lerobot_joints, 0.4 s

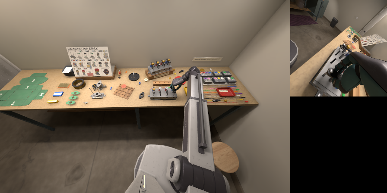R joints -3 86 201 35 -98 -107, 672 131 961, -1 0 -100, -36 93 1, 19, tips 15 29 122, 24 63 123, 7 64 123, -8 29 64, -17 31 56. Torso joints 709. Base. Camera 22 196 1678, 54 19 -82, 34 -94 0
{"j1.pos": -2.7, "j2.pos": 85.9, "j3.pos": 200.7, "j4.pos": 35.4, "j5.pos": -98.1, "j6.pos": -107.2, "grip.pos": 21, "thumb_x.pos": 14.8, "thumb_y.pos": 29.0, "thumb_z.pos": 122.0, "index_x.pos": 23.6, "index_y.pos": 62.8, "index_z.pos": 122.9, "middle_x.pos": 6.5, "middle_y.pos": 63.6, "middle_z.pos": 122.7, "ring_x.pos": -7.5, "ring_y.pos": 28.9, "ring_z.pos": 63.9, "little_x.pos": -16.8, "little_y.pos": 31.3, "little_z.pos": 56.2, "t1.pos": 708.9, "forward.pos": 0.0, "left.pos": 0.0, "turn_left.pos": 0.0}

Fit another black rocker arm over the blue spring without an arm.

{"j1.pos": -2.7, "j2.pos": 85.9, "j3.pos": 201.3, "j4.pos": 35.3, "j5.pos": -98.3, "j6.pos": -107.5, "grip.pos": 25, "thumb_x.pos": 15.0, "thumb_y.pos": 26.5, "thumb_z.pos": 122.3, "index_x.pos": 23.8, "index_y.pos": 65.3, "index_z.pos": 123.0, "middle_x.pos": 6.6, "middle_y.pos": 66.1, "middle_z.pos": 123.0, "ring_x.pos": -7.5, "ring_y.pos": 28.9, "ring_z.pos": 63.2, "little_x.pos": -16.3, "little_y.pos": 31.3, "little_z.pos": 56.8, "t1.pos": 708.9, "forward.pos": 0.0, "left.pos": -0.1, "turn_left.pos": 0.0}
